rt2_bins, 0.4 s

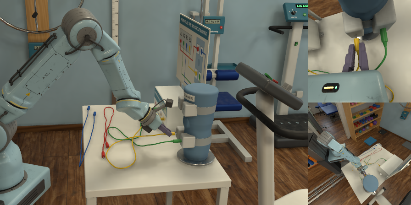R 402 -463 93, 33 -68 -65, -90 -43 -1, 11. Base. Camera -817 -719 673, 91 23 -35, 26 -96 4

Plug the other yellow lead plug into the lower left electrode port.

0 133 117 127 128 128 128 253 128 128 128
